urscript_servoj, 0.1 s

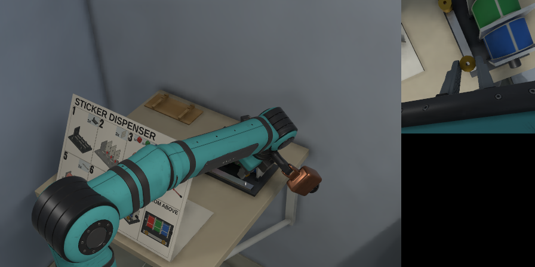R joints 24 -4 113 25 72 83, 593 -133 897, 17 37 -91, 91 -42 0, 26. Base. Camera -402 -466 1946, 69 32 -65, 38 -92 -5
servoj([0.4127, -0.0699, 1.9677, 0.4444, 1.2646, 1.4514])
rq_move(195)
set_base([0.000, 0.000, 0.0000])

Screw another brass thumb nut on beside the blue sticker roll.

servoj([0.4120, -0.0604, 1.9982, 0.4499, 1.2271, 1.4334])
rq_move(254)
set_base([0.000, 0.000, -0.0001])
